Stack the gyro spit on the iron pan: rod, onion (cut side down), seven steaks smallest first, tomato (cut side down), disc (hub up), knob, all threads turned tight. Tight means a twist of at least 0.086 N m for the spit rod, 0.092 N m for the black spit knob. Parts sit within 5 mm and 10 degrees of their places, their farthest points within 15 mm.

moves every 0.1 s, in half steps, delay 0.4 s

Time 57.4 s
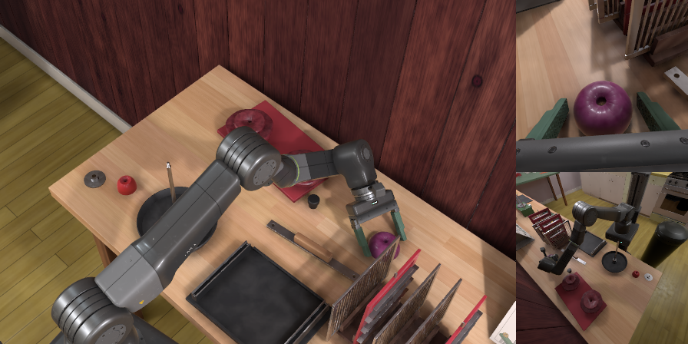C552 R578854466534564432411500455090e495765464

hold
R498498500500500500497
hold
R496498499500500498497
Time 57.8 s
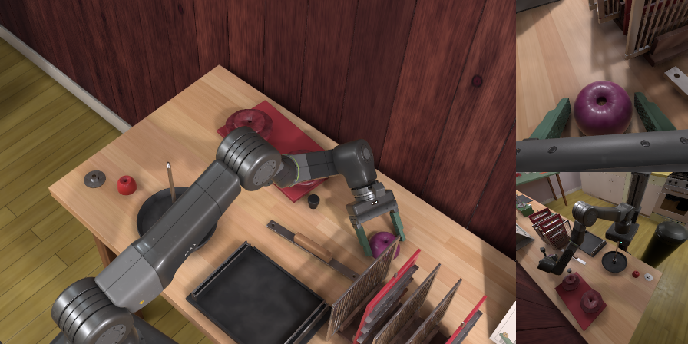C552 R578854466534564432411500455084e495765464

hold
R498496500500500500497
hold
R498498498
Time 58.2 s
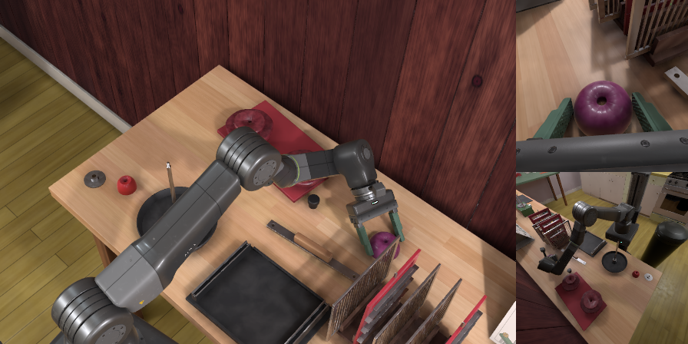C552 R578854466534564432411500455078e495765464

R498498498500500500497
hold
hold
hold
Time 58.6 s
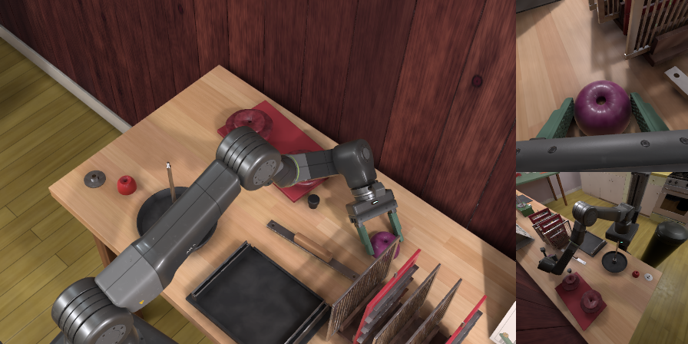C552 R578854466534564432411500455073e495765464

R498498500500500500497
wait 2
R496478499
R494458501
R483444503500498498500
R469442504500494500500
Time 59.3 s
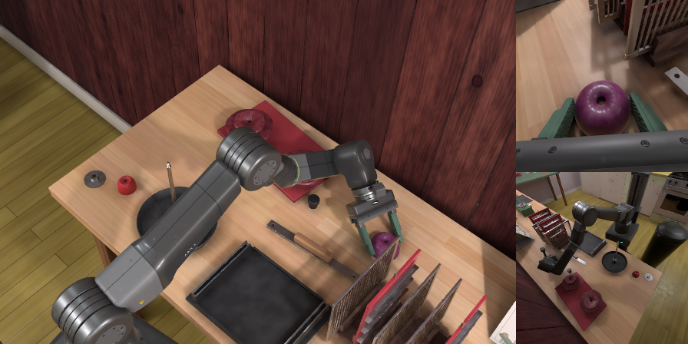C552 R578854466534564432411500455071e495765464

R448442505500492500500
R428446509500490500500
R414446510500488500500
R408444511500486500500
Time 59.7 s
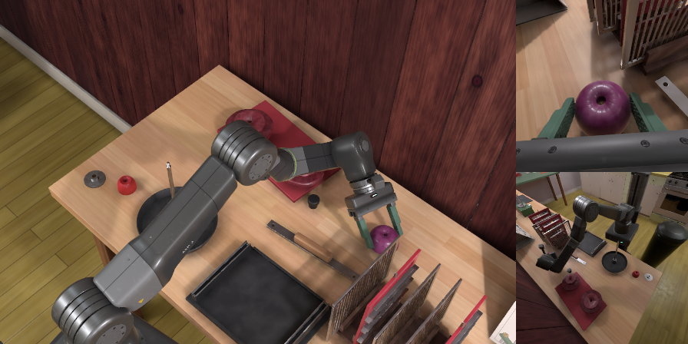C552 R576845466535564432411500454071e493759463

R406444511500486500500
R405446513500488500500
R405446513500488500500
R405444513500488500500
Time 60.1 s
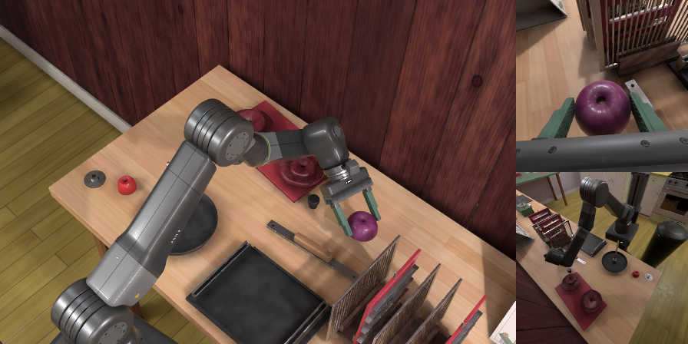C552 R560833469541564436416500446071e481742461

R408444511500486500500
R408446511498486502500
R405444513498488502500
R405444513500488500500
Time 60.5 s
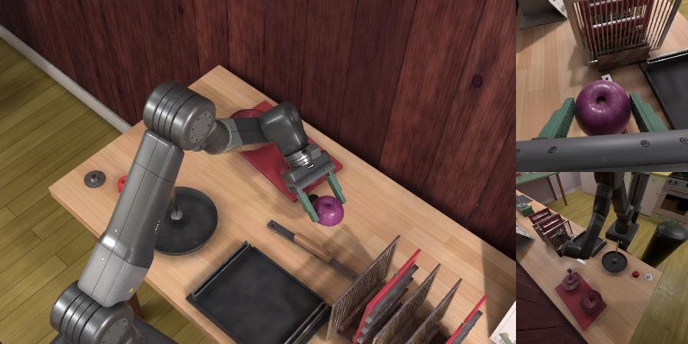C552 R539821471548564440422501438071e465726457

R408446511500486500500
R408446511500486500500
R407446513500488500500
R405444513500488502500
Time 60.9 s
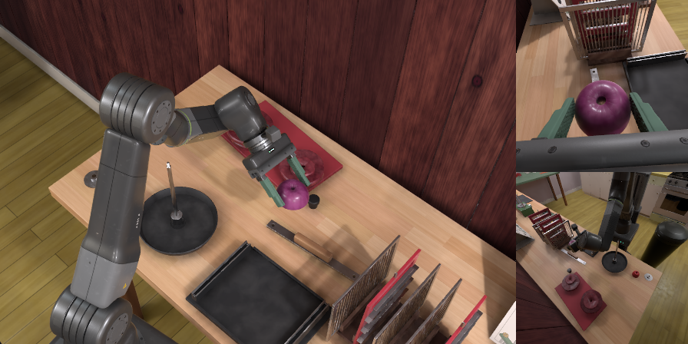C552 R518809474554564445429500430071e448714450

R405446513500488502500
R405448513500486500500
R403454514500486500500
R399464513500488502500
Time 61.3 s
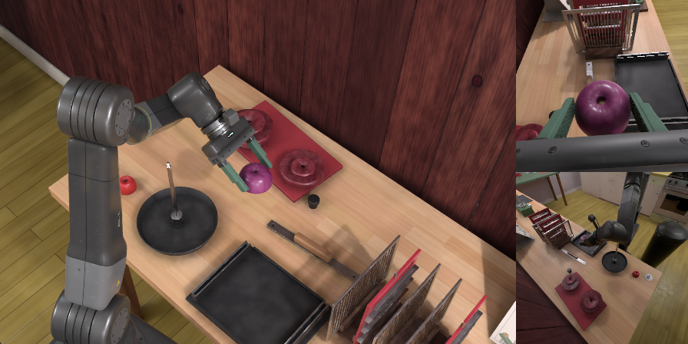C552 R498798477560564452437501422071e434706441

R399482513500488502500
R403498514500488500500
R417510513500488500500
R435516509500492502500
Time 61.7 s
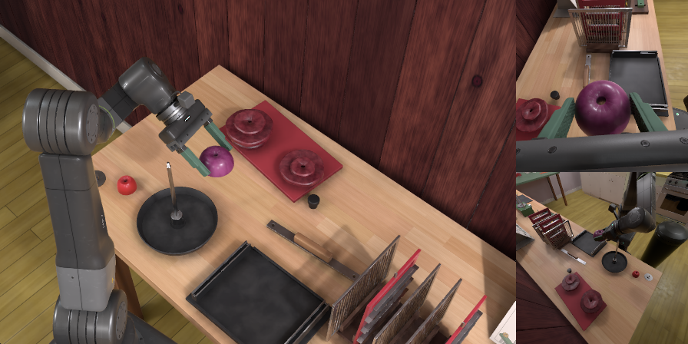C552 R476787480565564459446500416071e423701430

R458516507500496502500
R476514505500496500500
R489508502
hold
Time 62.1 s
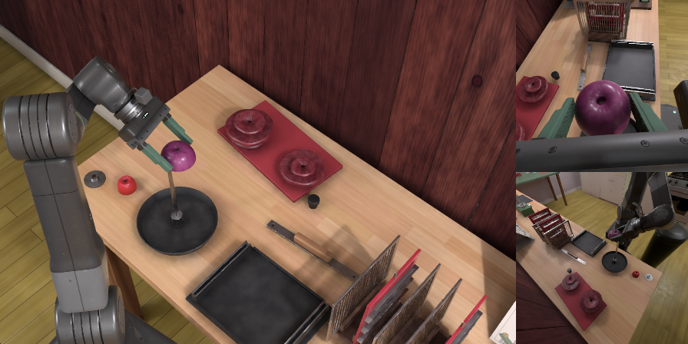C552 R457787483568564465454501411071e416700427

hold
hold
hold
hold
